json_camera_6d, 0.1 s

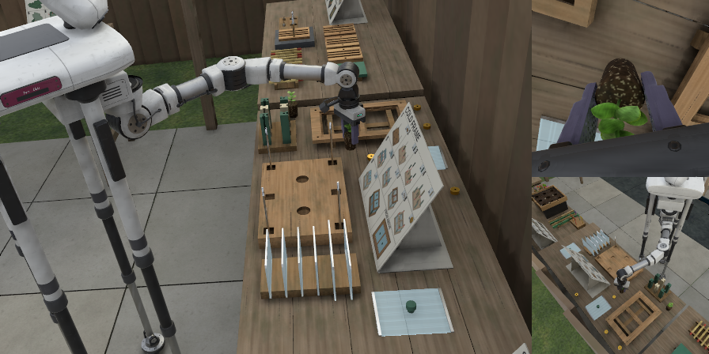R 278 -131 1861, 12 82 56, -47 -45 76, 41. Base. Camera 1058, -11 -82 -56
{"arm": {"position": [0.278, -0.131, 1.861], "rotation": [-0.874, 0.357, -0.330, -0.471, -0.452, 0.758], "gripper": 0.041}, "base": [0.000, 0.000, 0.000]}

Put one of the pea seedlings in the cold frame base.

{"arm": {"position": [0.272, -0.139, 1.817], "rotation": [-0.874, 0.356, -0.330, -0.470, -0.451, 0.759], "gripper": 0.037}, "base": [0.000, 0.000, 0.000]}
